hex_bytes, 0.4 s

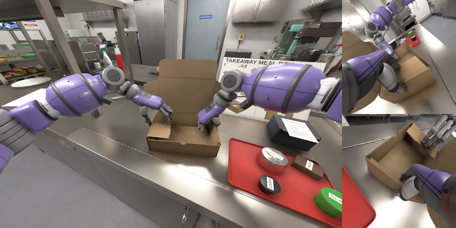R 172 348 354, 32 95 2, -95 32 4, 4, tips 16 38 123, 22 57 124, 3 57 124, -12 54 119. L -49 295 355, 25 97 -3, -96 25 12, 60, tips 15 -10 125, 21 -84 125, 4 -86 125, -13 -83 122. Base. Head 13 36. Camera 1271, 0 58 81, 100 0 0

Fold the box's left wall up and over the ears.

800800800800800800FFF80F8007F48008008008038128188008008007FE8559085B880A7F8DD581C6C67AE7FD8B67E28008617F1800800800800800800800800
